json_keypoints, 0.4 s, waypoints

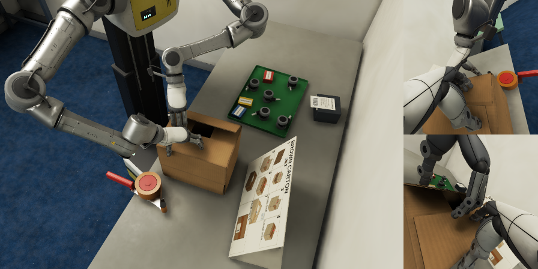R 525 -261 1017, 10 16 -98, 52 83 19, 102, tips 9 -10 133, 24 104 137, 6 112 136, -11 114 131. L 435 -212 1064, -1 1 -100, -80 60 1, 74, tips 11 -4 134, 25 -94 135, 6 -94 135, -11 -94 131. Base. Camera 1044 -687 1992, -42 42 -80, 72 69 -1
{"right": {"points": [512.1, -280.3, 1134.9, 493.1, -312.0, 1005.5, 556.2, -210.2, 1028.8], "thumb": [8.7, -10.1, 133.0], "index": [24.4, 104.3, 137.1], "middle": [6.4, 112.0, 136.0], "ring": [-11.4, 113.8, 130.9]}, "left": {"points": [435.2, -212.9, 1184.2, 397.1, -183.8, 1064.6, 472.0, -239.9, 1063.8], "thumb": [11.0, -3.9, 133.6], "index": [25.0, -93.5, 135.5], "middle": [6.3, -93.8, 135.0], "ring": [-11.2, -94.2, 131.1]}, "base": [0.0, 0.0, 0.000]}

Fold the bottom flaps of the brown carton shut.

{"right": {"points": [513.8, -279.5, 1126.6, 492.0, -314.4, 998.6, 554.6, -212.6, 1017.4], "thumb": [8.6, -10.1, 132.9], "index": [26.7, 107.3, 135.9], "middle": [5.5, 111.3, 136.5]}, "left": {"points": [438.3, -220.2, 1140.3, 401.5, -192.8, 1020.6, 474.5, -246.4, 1020.1], "thumb": [11.1, -7.4, 133.6], "index": [24.7, -93.9, 135.4], "middle": [6.3, -93.3, 134.9], "ring": [-11.2, -94.4, 131.1]}, "base": [0.2, -0.1, 0.000]}
